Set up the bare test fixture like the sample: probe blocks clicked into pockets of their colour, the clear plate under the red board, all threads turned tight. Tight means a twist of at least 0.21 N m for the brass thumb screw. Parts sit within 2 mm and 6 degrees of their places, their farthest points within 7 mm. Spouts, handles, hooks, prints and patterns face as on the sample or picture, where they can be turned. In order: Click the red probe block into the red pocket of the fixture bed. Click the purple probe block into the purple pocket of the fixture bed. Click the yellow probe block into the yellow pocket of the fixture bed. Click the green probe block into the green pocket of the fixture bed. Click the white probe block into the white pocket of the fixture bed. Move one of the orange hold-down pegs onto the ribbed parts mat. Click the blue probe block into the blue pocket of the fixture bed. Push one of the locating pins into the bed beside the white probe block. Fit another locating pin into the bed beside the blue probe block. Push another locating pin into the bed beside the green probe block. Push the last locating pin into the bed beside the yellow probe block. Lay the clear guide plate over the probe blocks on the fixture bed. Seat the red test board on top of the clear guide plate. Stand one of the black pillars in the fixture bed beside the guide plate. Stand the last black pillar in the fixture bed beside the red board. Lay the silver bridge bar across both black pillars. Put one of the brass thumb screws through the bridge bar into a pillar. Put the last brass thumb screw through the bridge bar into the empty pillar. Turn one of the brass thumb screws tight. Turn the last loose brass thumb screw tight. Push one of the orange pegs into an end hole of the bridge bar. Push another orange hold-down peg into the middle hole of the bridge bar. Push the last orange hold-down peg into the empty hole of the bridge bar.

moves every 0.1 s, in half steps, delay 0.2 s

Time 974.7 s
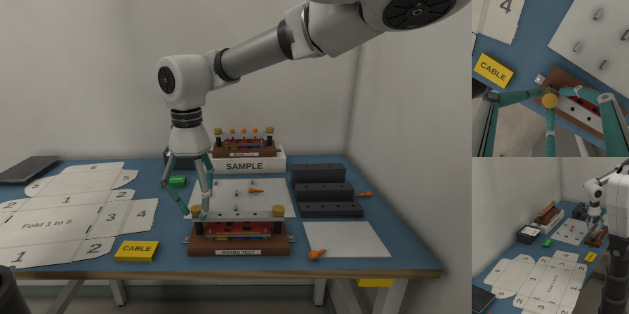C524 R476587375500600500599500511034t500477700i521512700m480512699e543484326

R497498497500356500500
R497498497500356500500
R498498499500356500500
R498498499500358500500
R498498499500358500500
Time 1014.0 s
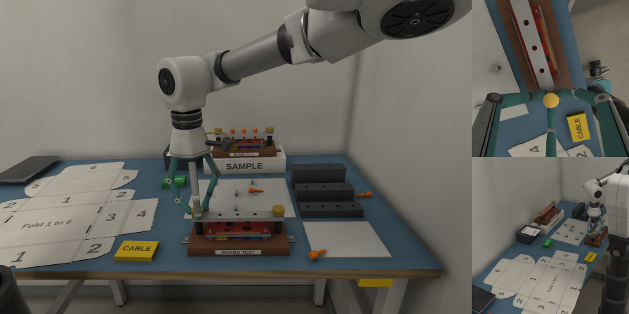C524 R476588375500600500424500435021t500484698i516508699m487510698e543486324

hold
hold
Ri456483478m534470479
hold
R499494496500506500500
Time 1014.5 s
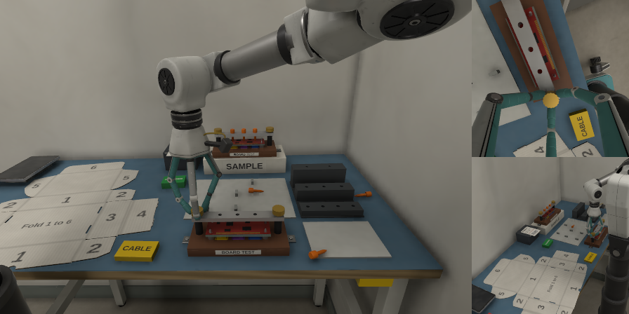C524 R476588375500600500420500440021t500484698i516508699m487510698e543486324

R499494496500514500500
R499494496499520498500i456483477m534469478
R499494496499524498500
R497494497499526498500
R499494496500526500500
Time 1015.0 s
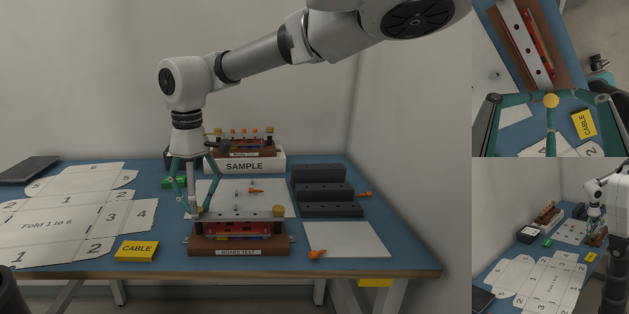C524 R476588375500600500416500445021t500484698i516508698m486510698e543486324

R499494496500526500500
R499494496500528500500i455484477m533468478
R499494496500524500500
hold
hold
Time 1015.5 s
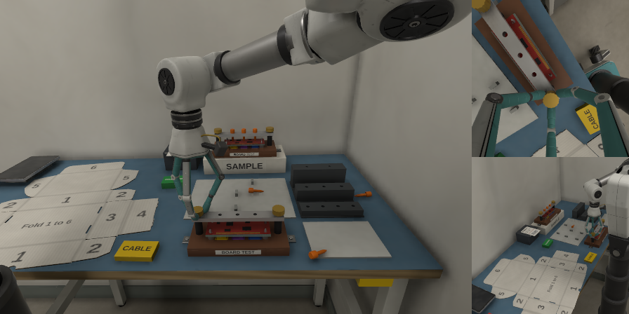C524 R476588375500600500408500461021t500484698i516508699m487510698e543487324

Rt501530488i455485477m533467478
hold
hold
R497494497499510498500t501530488i454486477m532466478
R497494497499518498500
R497494497499524498500
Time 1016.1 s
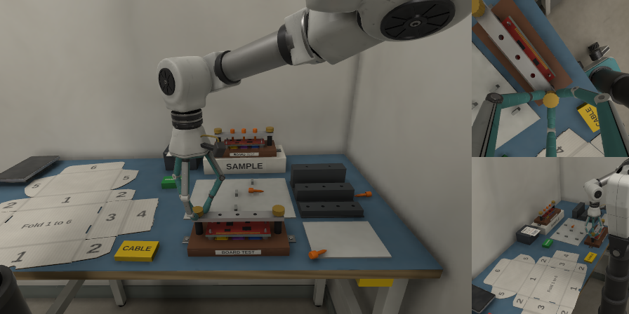C524 R476588375500600500406500465021t500484698i516508698m487510698e543486324

R499494496500526500500
R499494496500528500500e503486497
R497494497500528500500i453487477m535473479
R496494499500528500500
R496496499500526500500i453488476m537473478
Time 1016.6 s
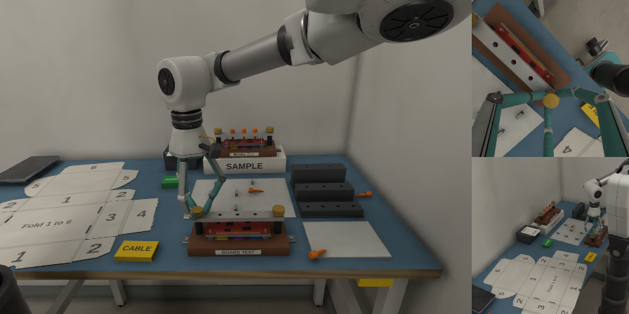C524 R476588375500600500403500477021t500484698i516508698m484505698e543487324

R497496497500520500500
hold
hold
hold
hold
